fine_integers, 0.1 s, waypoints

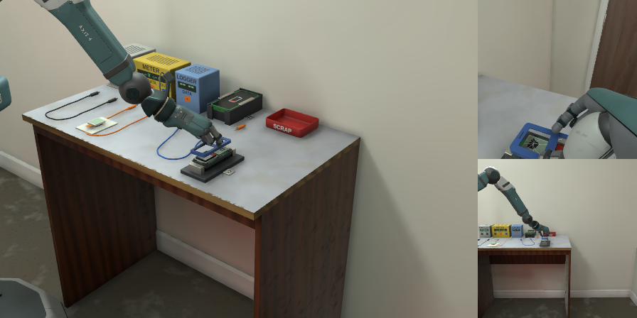R 623 388 875, 7 60 -80, 99 -12 0, 17, tips 15 26 124, 16 71 125, 6 45 62. Base. Camera 1384 -727 1538, -46 76 -47, 85 52 0
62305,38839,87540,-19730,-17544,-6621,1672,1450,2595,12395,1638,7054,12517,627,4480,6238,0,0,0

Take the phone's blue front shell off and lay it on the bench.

62244,39483,87525,-19761,-17509,-6547,121,1980,6755,10463,2191,2950,10517,627,4483,6228,0,0,0
